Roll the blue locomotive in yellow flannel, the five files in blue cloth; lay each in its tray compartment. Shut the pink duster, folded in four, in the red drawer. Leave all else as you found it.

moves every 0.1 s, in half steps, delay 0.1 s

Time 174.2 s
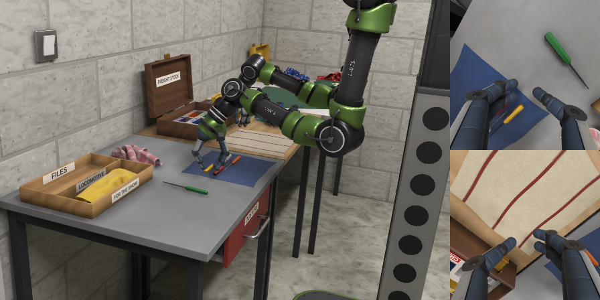C519 R523625696500600500548500412027t500477646i512522647m488522647e610588651 L497632592500600501404500471024t500521646i512480647m488480647e582590545

L485500448498454500500
L485502448498454500500
L485504448498454500500
L485504448500454500500
L485504450500456500500
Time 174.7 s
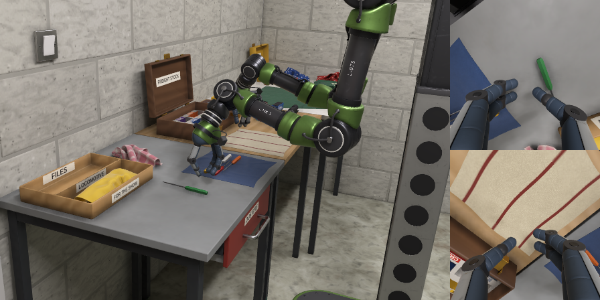C519 R523625696500600500548500412027t500477646i512522647m488522647e610588651 L494633581500600500420500440024t500521646i512480647m488480647e580589546

L487506458500458500500
L489508466498460500500
L492512474498460500500
L494514480500462500500
L496518486500468500500
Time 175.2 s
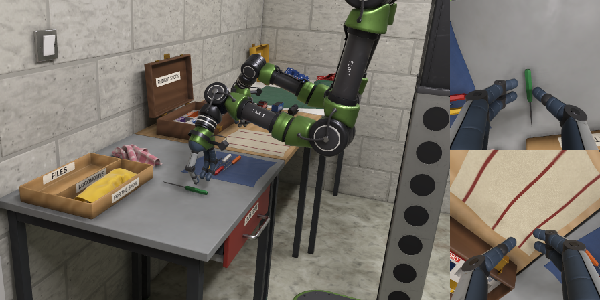C519 R523625696500600500548500412027t500477646i512522647m488522647e610588651 L491635573500600500443500418024t500521646i512480647m488480647e577589547

L498522490500474500500
L500524494500482500500
L502524496500488500500
L502522498
L502518500500496500500
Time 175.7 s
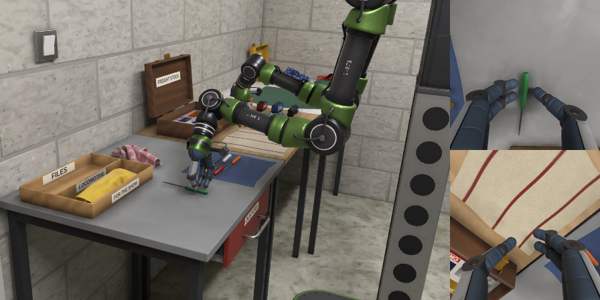C519 R523625696500600500548500412027t500477646i512522647m488522647e611588651 L490640571500600501457501410024t500521646i512480647m488480647e575589548

L502514500
hold
hold
hold
Lt500495500i500506500m500505500
hold
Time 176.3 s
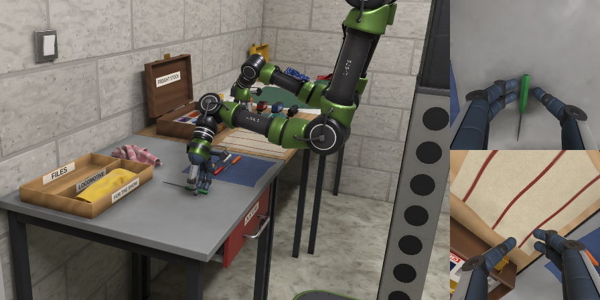C519 R523625696500600500548500412027t500477646i512522647m488522647e611588651 L490643571501600500459501409024t500521646i512480647m488480647e574589548

Lt500495500i500506500m500505500
Lt500495500i500506500m500506500
Lt500495500i500506500m500505500
Lt500495500i500506500m500506500
Lt500499499i500502499m500502499
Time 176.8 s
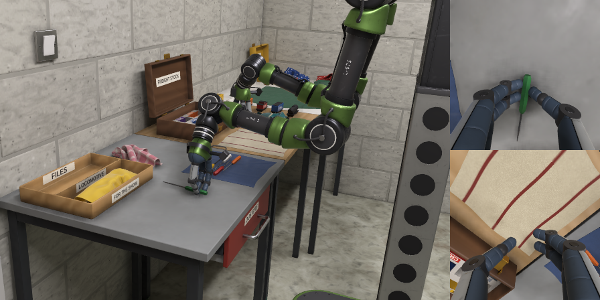C519 R523625696500600500548500412027t500477646i512522647m488522647e610588651 L490643571500600500458501409009t500514646i512489648m488488647e574589548

Lt500495498i500504498m500504498
Lt500494497i500505497
Lt500493497m500505498
hold
Lt500494498
Li500505498
hold
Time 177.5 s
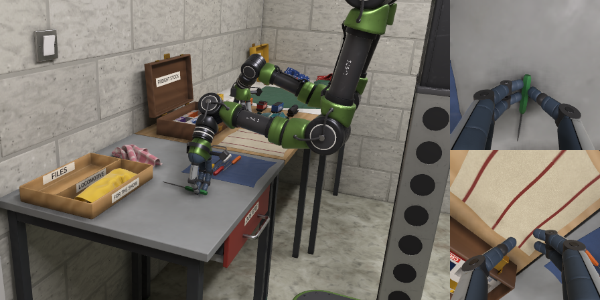C519 R523625696500600500548500412027t500477646i512522647m488522647e610588651 L490643571501600500458501409007t500513645i512489647m488488647e574589548

hold
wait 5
L502494498
L502488500502502502500
L502478502500508502500
L504472504500514502500
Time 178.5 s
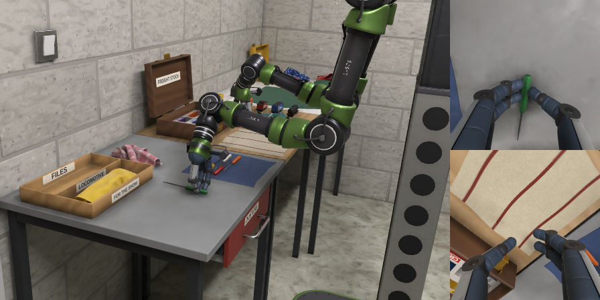C519 R523625696500600500548500412027t500477646i512522647m488522647e611588651 L490642571500600501458501409007t500513645i512489647m488488647e575589548

L508470510498522500500
L512472516498530500500
L516476522500536500500
L518480528500540500500
L522484532500542500500
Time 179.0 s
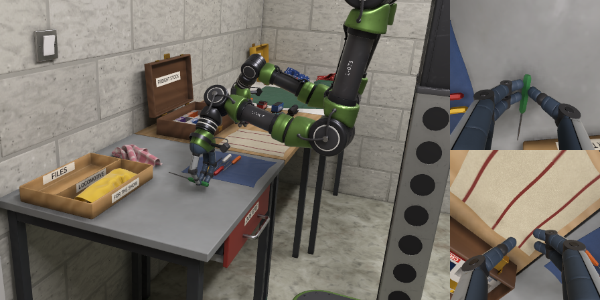C519 R523625696500600500548500412027t500477646i512522647m488522647e611588651 L492636574500600500443500418007t500513645i512489647m488488647e577589547

L525490536500542500500
L527494540502542500500
L527494542502542502500
L529496544500542500500
L531496548500542500500
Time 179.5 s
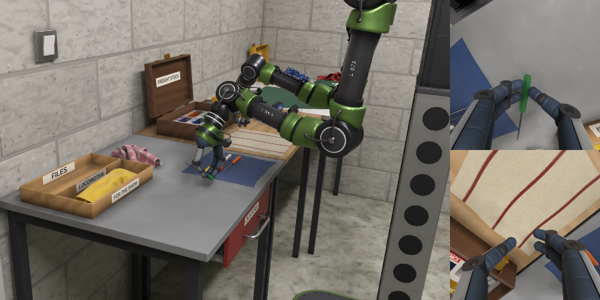C519 R523625696500600500548500412027t500477646i512522647m488522647e610588651 L497634582500600500420500440007t500513645i512489647m488488647e582590545

L529496548500542500500
L529498546502542500500
L529498544502542500500
L529500544502542500500
L527500542500542500500
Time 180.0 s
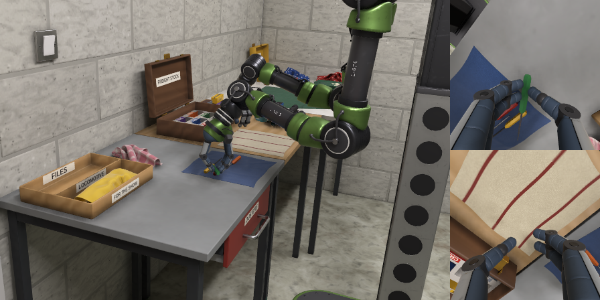C519 R523625696500600500548500412027t500477646i512522647m488522647e610588651 L503634593500600500405500469007t500513645i512489647m488488647e585590543

L527504542500544500500
L525506540500544500500
L525508538502544500500
L523508534502542500500
L520510532502538500500
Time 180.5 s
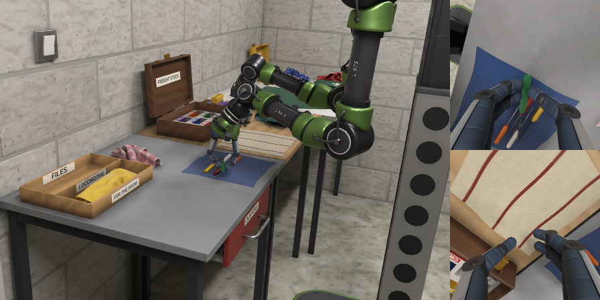C519 R523625696500600500548500412027t500477646i512522647m488522647e610588651 L508635602500600500400500502007t500513645i512489647m488488647e587590542

L516510526500534500500
L512512520500530500500
L508514514500526500500
L506516510502522500500
L504518506502516500500
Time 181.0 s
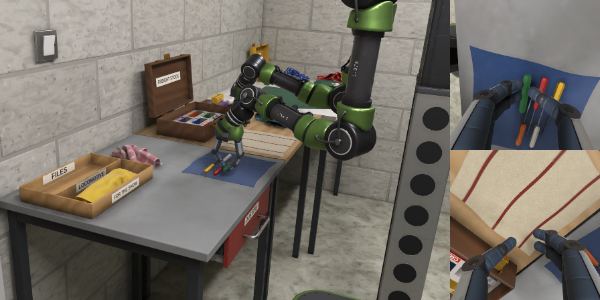C519 R523625696500600500548500412027t500477646i512522647m488522647e610588651 L511637608500600500404500527007t500513645i512489647m488488647e587590541

L504518504502512500500
L504516500
L502512500
L502510500
L502508500
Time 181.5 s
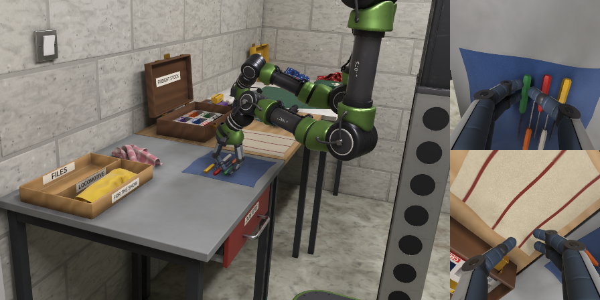C519 R523625696500600500548500412027t500477646i512522647m488522647e610588651 L512641609500600500407500536007t500513645i512489647m488488647e588590540

hold
hold
hold
R500500496500498498500 L500498498498500502500t500496499i500504499m500504499
R498500494502496498500 Lt500499500i500501500m500501500
R496500488502492500500 Lt500501500i500499500m500499500
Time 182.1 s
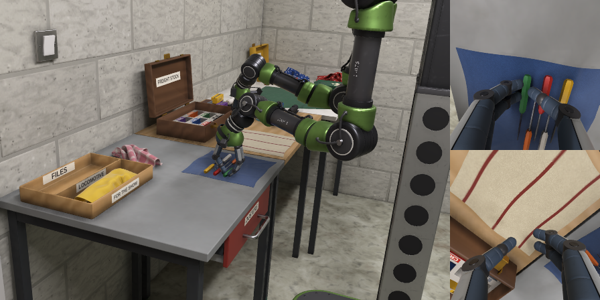C519 R523625696500600500548500412027t500477646i512522647m488522647e610588651 L512642609500600500407500535007t500513645i512489647m488488647e588590540

R494500484500490500500t500498500i500502500m500502500 Lt500502500i500498500m500498500
R490502476500486500500 L502488498t500503500i500496500m500496500
R484504468500482500500 L500478500t500504500i500495500m500495500
R475506454500476500500 L496466502i500495500
R467508442500472500500 L490460504
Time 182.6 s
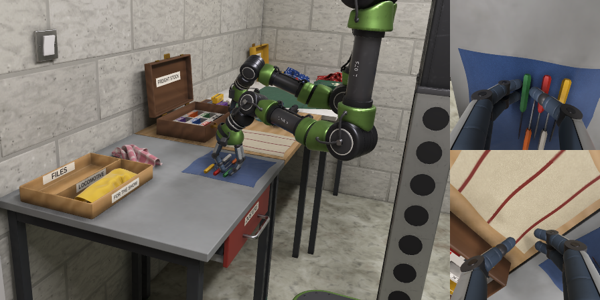C519 R521626692501600500555500417031t500476646i512523647m488523647e610588650 L511641609499600500407500535014t500517646i512486647m488485647e588590540

R459510433500466500500 L476466506t500507500i500492500m500493500
R457512427500464500500 L460476511
R455514425498462500500 L442486517
R457514427498464502500 L428490521
R461514433498468502500 L426492521
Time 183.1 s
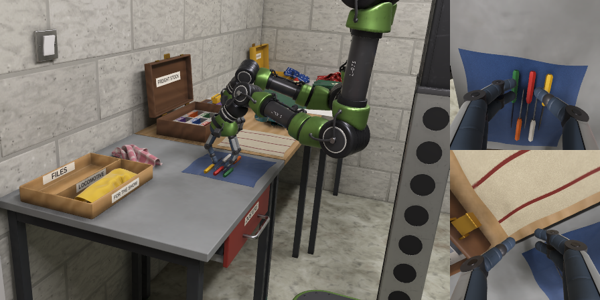C519 R512629677501600501574500433031t500475646i512523647m488524647e608588648 L505635611499600500407500536030t500524646i512477647m488477647e583590545

R467514440500472502500 L430494519
R471514448500476500500 L444498517
R475514456500480500500 L454502515
R479514462498484500500 L464506513500500500500
R481514464498484500500 L468508510
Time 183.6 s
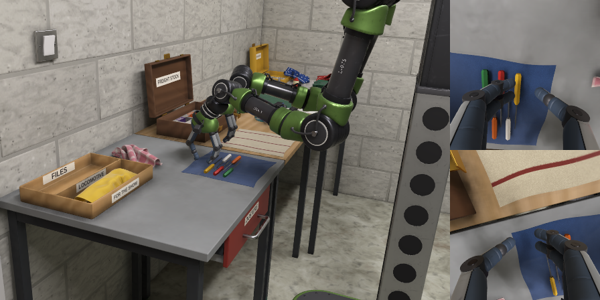C519 R504632664501600501587500450031t500475646i512523647m488524647e605587647 L490634615500600500407500536031t500525646i512476647m488476647e573588553

R484514468498486500500 L472510508
R486516470500488500500 L478512506500500500500
R488516474500490500500
R490516478500492500500 L496504502
R494510486
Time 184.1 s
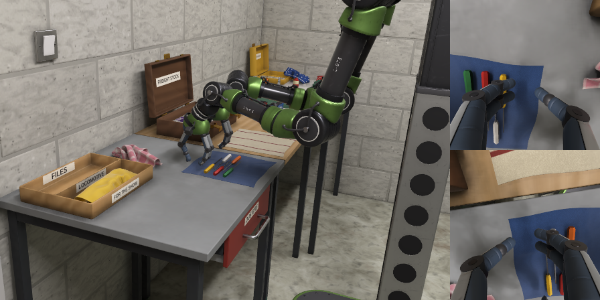C519 R501636658501600500591499460031t500475646i512523647m488524647e602586646 L484637617500600499407500535031t500525646i512476647m488476647e568587557

hold
hold
hold
R506506498498498502500 L502508498500500498500
R510514496 L504516498
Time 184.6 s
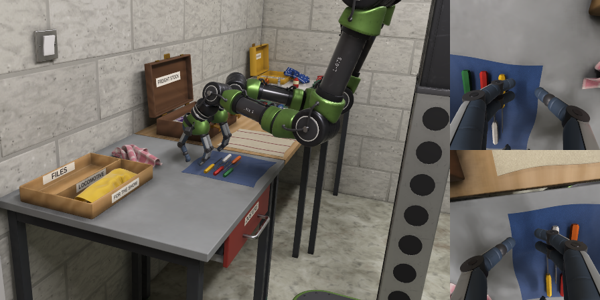C519 R500637656501600500592499461031t500475646i512523647m488524647e601586645 L484637617500600500407500536031t500525646i512476647m488476647e568587557

R510520496 L504522498500500498500
R506520498500498500500 L504522500
R502518500 L502518500
R502512500 L500512500
R502506500
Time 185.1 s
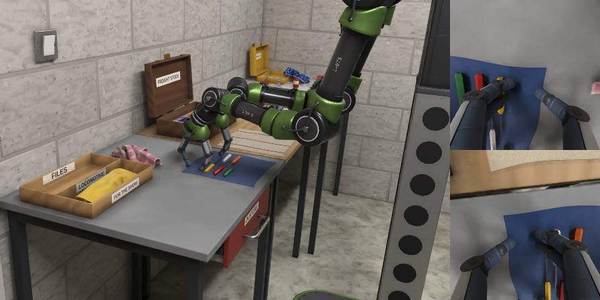C519 R501641655501600500593499463031t500475646i512524647m488524647e603587645 L485641617501600499407501536031t500525646i512476647m488476647e568587557

L502502498
hold
hold
hold
R500500498
R500504498 L500502500
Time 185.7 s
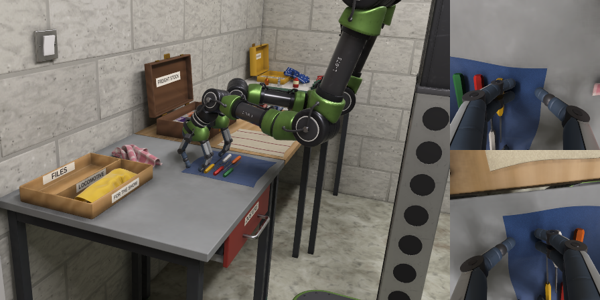C519 R501642655501600500593499463031t500475646i512523647m488524647e603587645 L485642617501600499407501536031t500525646i512476647m488476647e568587557

R500506498 L500506502
R502508500 L502508502
R502508500i500500499 L502508500
hold
R502506500
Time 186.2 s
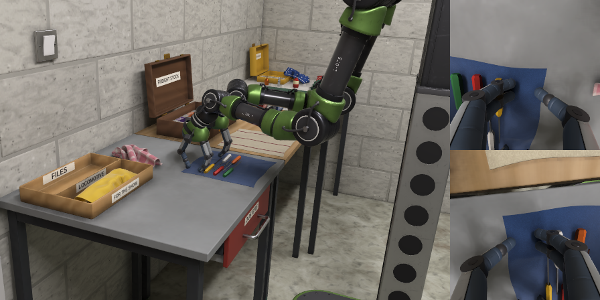C519 R500643655500600500593499463031t500476645i512524647m488524647e603586645 L484643617501600500407501536031t500524645i512476647m488477647e568586557

Li500500499
R502504500t500499500
hold
hold
L504506498t500502501i500500501
Rm500499500
Lm500501499
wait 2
Rt500501500i500499500m500498500 Lt500498499i500503499m500502500
Rt500507498i500494499m500493498 Lt500492497i500507498m500506499
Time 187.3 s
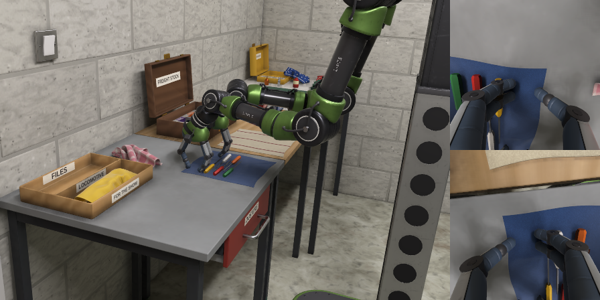C519 R500643655501600500593499463031t500476645i512523646m488524647e603586645 L484643617501600500407501536030t500524645i512477647m488477646e568587557

Rt500513496i500490497m500489497 L504504498t500486496i500511497m500510498
R502504498500500502500t500514495i500489497m500489497 Lt500487496i500510497m500510497
Rt500511497i500491498m500491498 L502502500t500490497i500508498m500508498
R502502498t500507498i500493499m500494499 L502502500t500493498i500507499m500506499
R502502500t500505499i500495499m500495499 L502502500t500495499i500506499m500505499
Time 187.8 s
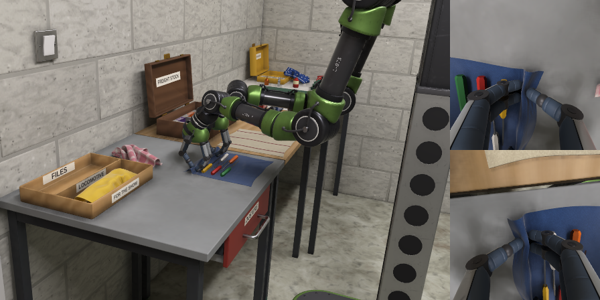C519 R500643655500600499593500463006t500490641i512513644m488512644e603587645 L484644617501600499407501536005t500510641i512488643m488488643e568587557

Rt500503500i500496500m500496500 L502504500t500498500i500504500m500503500
R502502500t500499502i500499501m500499501 L502506498t500501502i500501501m500500501
R502504500t500497503i500501502m500501502 Lt500504503i500498502m500498502
Rt500496503i500502502m500502502 Lt500504503i500497502m500497502
Ri500503502m500503502 Lt500504502i500496502
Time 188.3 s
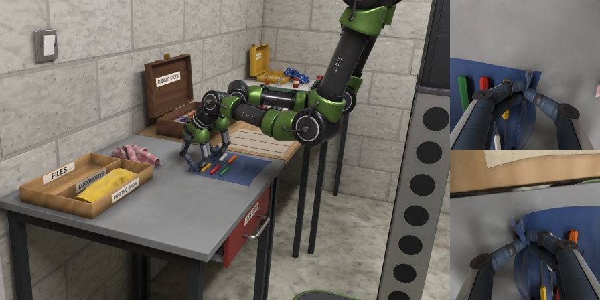C519 R500644655500600500593500463000t500492642i512508644m488508644e603587645 L485644617501600500407501536000t500507641i512493643m488492643e568587557

Rt500497502 Lt500504502i500496502m500496502
Rt500495502i500504502m500504502 Lt500506503i500495503
Rt500499503i500500503m500500503 L502506498t500502504i500499503m500499503
R502506500i500500502m500500502 Lt500502503
Rt500500502i500499502m500499502 Lt500500502i500501502m500501502
R502506500t500503501i500497501m500497501 L502508498t500498501i500503501m500503501
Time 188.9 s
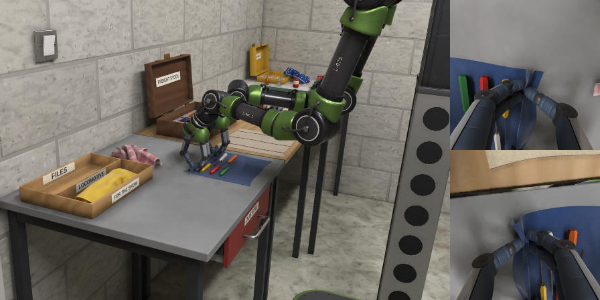C519 R500643655499600500593501463000t500491645i512508646m488508646e603586645 L484643617501600500407501536000t500508644i512492646m488491646e568586557

Rt500503501i500496501m500496501 L502508498i500503501m500504501
Rt500504500i500496500m500496500 Lt500497501i500504501m500504501
R504506500i500495500m500495500 L504506498t500497501i500504500m500504500
Rt500500499i500494500m500494500 Lt500498500i500505500m500505500
R504506500t500504499i500497499m500497499 Lt500497499i500503499m500504499
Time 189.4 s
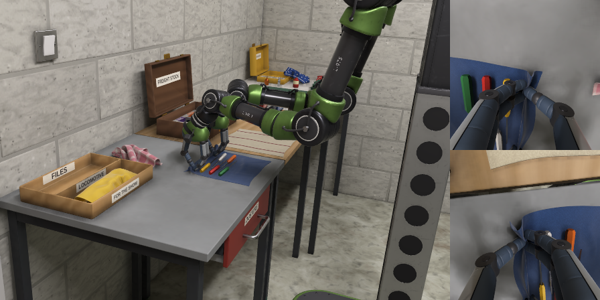C519 R500643655499600500593501463000t500492646i512505647m488505648e603587645 L484643617501600500407501536000t500507646i512494647m488494647e567586557

Rt500511495i500493496m500493496 L504506498t500491495i500508496m500508496
R502506500t500517492i500490494m500489494 Lt500485492i500512494m500512494
Rt500517492i500488494m500488494 L502506498t500484492i500513494m500513494
Li500513494m500513494
hold
Rt500516492
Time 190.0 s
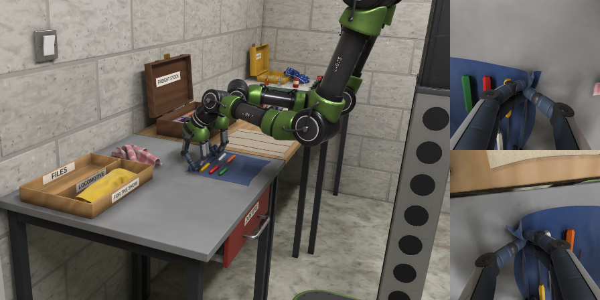C519 R500643655499600499593500463000t500493645i512505647m488504647e603587645 L484643617501600500407501536000t500506645i512496647m488496647e568587557

hold
R504506500
hold
L502506498
hold
hold
R504508500
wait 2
R504500500500502498500 L502500498500500502500
R504494500502502498500 L504492498
R506484500502502500500 L506484496502502506500
R508476498504500506500 L508476496504502508500
R512472496506500510500 L512472494504500512500
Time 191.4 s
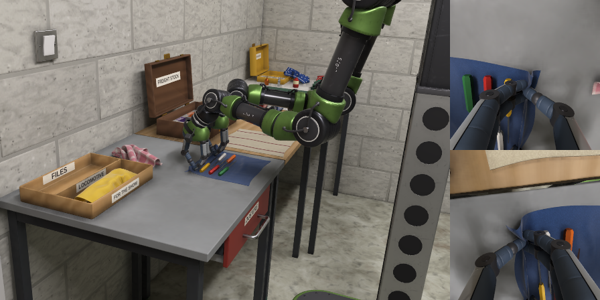C519 R500642655500600500593500462000t500493645i512505647m488504647e603587645 L485642617500600500407500536000t500506645i512496647m488496647e569587556

R514474496506500514500 L514474494504500514500
R510482498 L512482494504500510500
L504490498502500506500
hold
R500500500 L500500500
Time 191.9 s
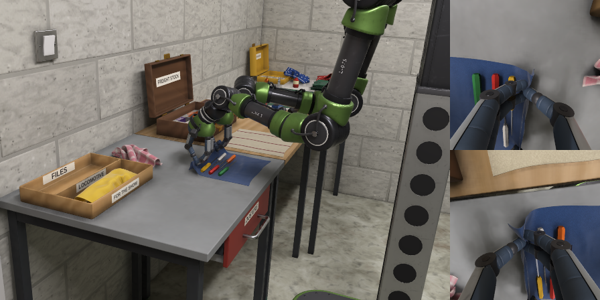C519 R502637655493600503592508462000t500493645i512505647m488504647e609588645 L487637616492600503407491536000t500506645i512496647m488496647e573588553

hold
hold
L502498498
hold
hold
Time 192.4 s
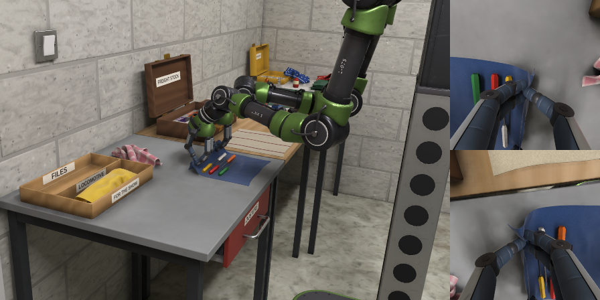C519 R502638655493600503592508462000t500493645i512505647m488504647e609588645 L486637616492600503407491536000t500506645i512496647m488496647e574588553

hold
R502498500502500502500 L502498498
R508492496504500506500 L508494496502500506500
R514486494504500512500 L516488496504500510500
R518484492506500516500 L522486494506500514500
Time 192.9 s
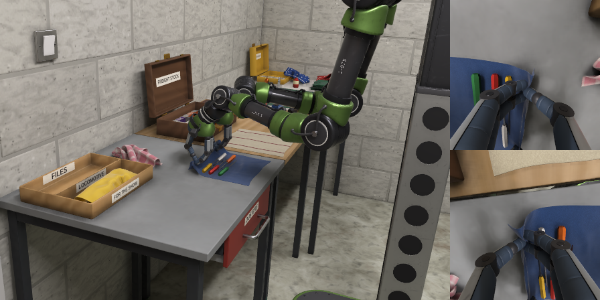C519 R502637655492600504592509462000t500493645i512505647m488504647e609588644 L486637616491600503407490536000t500506645i512496647m488496647e574588552

R520486492506500518500 L524488492508500516500
R522492490508500518500 L522492492508500518500
R522494490508500518500 L522494492506500518500
R522496490508500518500 L524498490506500518500
R524498490506500518500 L524498490506500518500
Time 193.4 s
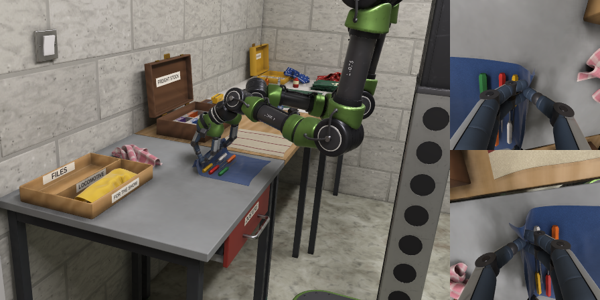C519 R506635653479597509590523463000t500493645i512505647m488504647e620589644 L491635615479597508409478535000t500506645i512496647m488496647e582590546

R526498490506500516500 L526498490508500518500
R526498490508500516500 L524498490508500518500
R524500492508500518500 L524500490506500518500
R524502492508500518500 L524502490506500518500
R522504492506500518500 L524504492506500516500
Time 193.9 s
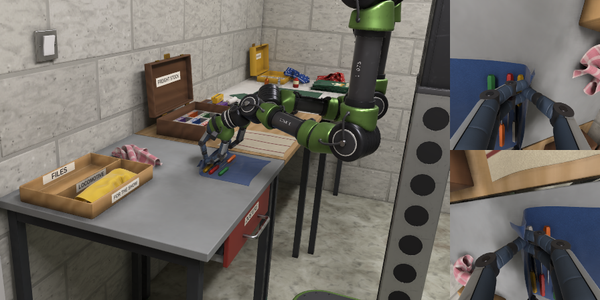C519 R511634651467593514586536465000t500493645i512505647m488504647e630590645 L495635613466593513413464534000t500505645i512496647m488496647e590590538

R522504490506500516500 L524504492506500516500
R522506490506500516500 L522506492506500516500
R522506492506498514500 L520506492506500516500
R520506492506498514500 L520506492506500514500
R520506492506500512500 L518506492506500512500
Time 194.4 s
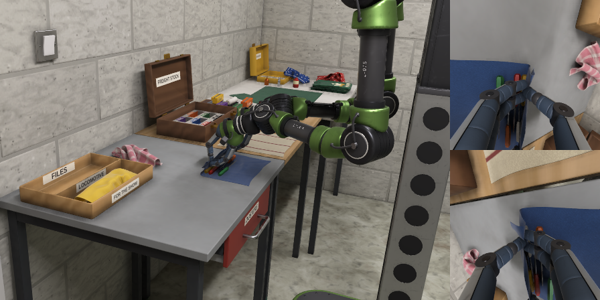C519 R515635649455588519581548467000t500493645i512505647m488504647e639589646 L500636611455588517418452532000t500505645i512496647m488496647e596589531

R518506494504500512500 L518506492506500512500
R516506494504500512500 L516506494504500512500
R514506494504500510500 L516506494504500510500
R512504494504500510500 L514504494504500508500
R510502496 L510502496502500506500
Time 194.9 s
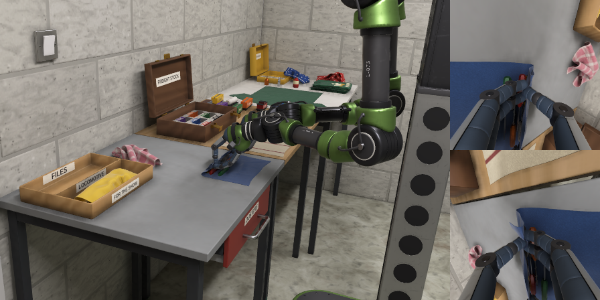C519 R518637648448583521576556469000t500494645i512505647m488504647e644588648 L503637610447582520423443530000t500505645i512496647m488496647e599588526

hold
hold
hold
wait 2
R502500502
hold
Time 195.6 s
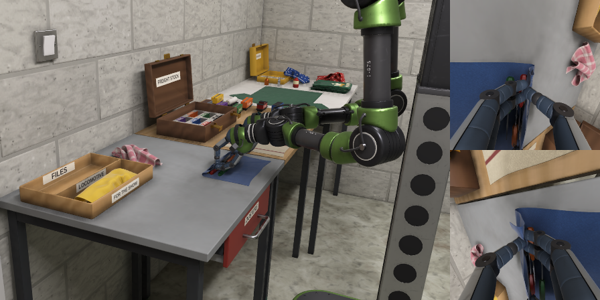C519 R519637647446581522575559470000t500494645i512505647m488504647e646588648 L504637610445581521424441529000t500505645i512496647m488496647e599587525

hold
hold
R504500498502500502500 L504500498502500502500
R506502498502500504500 L508500498502500504500
R508500496t500510495i500493496m500493496 L510500496t500491495i500507496m500507496
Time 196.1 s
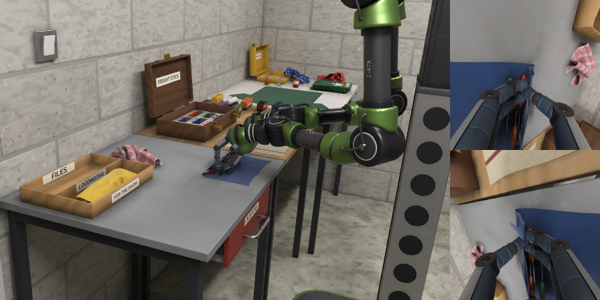C519 R519637648445580523575559470000t500494645i512505647m488504647e646588648 L504637610445581521425441529000t500505645i512496647m488496647e599587525

Rt500499499i500503499m500503499 L508498498t500503499i500497499m500497499
R506496498t500491500i500510500m500510500 L506498498t500510501i500490500m500490500
R506498498t500489501i500511500m500511500 L506498498t500512501i500489500m500489500
R510498496498500498500t500490501m500510501 L510498496500500498500t500510501i500490500m500490500
R514496494498500496500t500496500i500504500m500505500 L514496494498500496500t500504500i500496500m500496500
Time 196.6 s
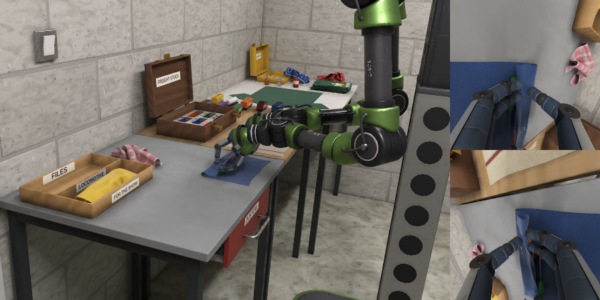C519 R521637647444580523574560470011t500485645i512513646m488513646e647588649 L506637609444580522425440529011t500515645i512487646m488487646e600587524

R518492494496500492500t500499500m500501500 L518492492496500492500
R522490492496500488500 L522490490494500486500
R524488490492500482500 L524488490494500480500
R526488488492500478500t500496500i500504500m500505500 L526488490492500478500t500505500i500495500m500495500
R528490488490500474500t500492500i500508500m500508500 L528490490490500476500t500508500i500492500m500492500
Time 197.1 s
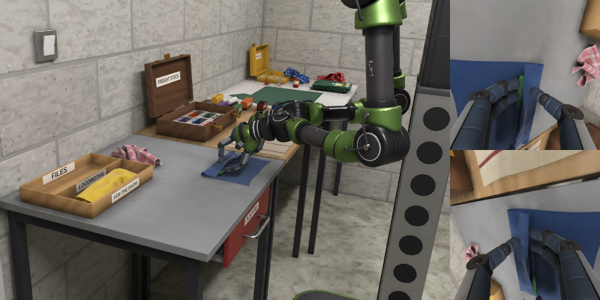C519 R525636646452585520579552468016t500483646i512516646m488516647e649587650 L510636607452585519420448530016t500517645i512484646m488484646e601587522

R528492488490500474500t500493500 L528492490490500474500t500507500
R528492488488500474500 L528492490490500474500
R528492490488500472500 L528492490490500472500
R528494490488500470500 L530494490490500470500
R526496490488500472500 L528496490490502470500
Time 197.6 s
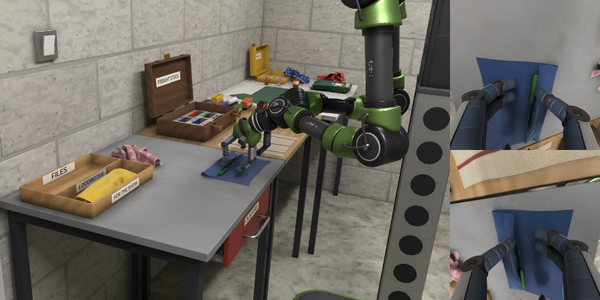C519 R531634643470594512587533464031t500476646i512523646m488523647e648587649 L516634605469594512412467533031t500525645i512477646m488477646e600587523

R520498492492498480500 L520498492492502480500
R512498494
L504498498498500496500
hold
hold
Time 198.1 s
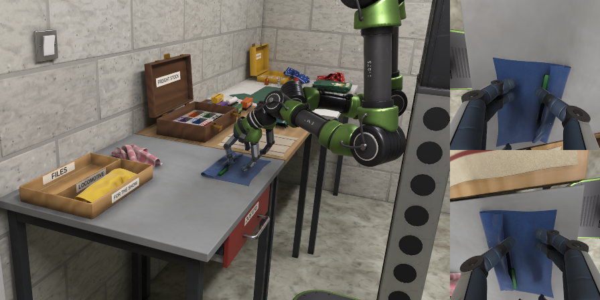C519 R535634642480598508591521464031t500476646i512524646m488523647e646588648 L520634604481598508409479535031t500525645i512477646m488477646e600587525

R508506496496500490500 L510508498496500492500
R516516494492500480500 L516516494492500482500
R520522492490500476500 L518522494490500478500
R520524494492500478500 L516522494492500478500
R516522494494500482500 L512522496494500482500
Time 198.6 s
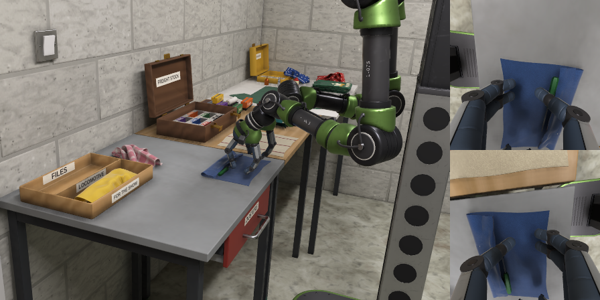C519 R537637640491600504592510463031t500476646i512524646m488523647e644588647 L522637603490599503407490536031t500525645i512477646m488477646e598588527

R512520496494500486500 L510520496494500484500
R508518498496502488500 L506520496496500488500
R506518500496502492500 L506518498496498492500
L502512498498498496500
hold
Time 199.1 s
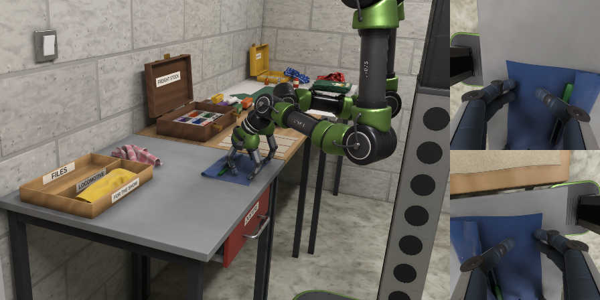C519 R539642640501600500593499462031t500476646i512524646m488523647e641589646 L524642602500600500407501536031t500525645i512477646m488477646e596589530

hold
hold
R502500498
R502504498 L502504500
R502508498 L504508500500502500500
R502510498 L504508500
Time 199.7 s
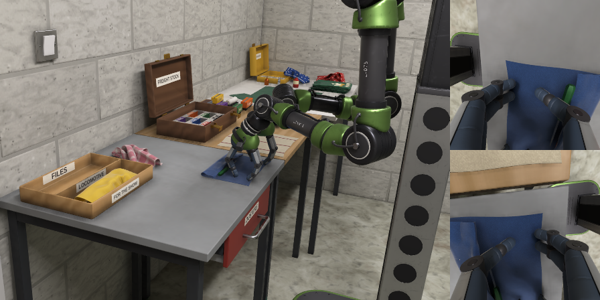C519 R539642640501600500593499462031t500476646i512524646m488523647e641589646 L524642602501600499406501535031t500525645i512477646m488477646e596589531

R502508498 L502508498
R504508498500500498500
R502506500 L502506498500500498500
R502506500
hold
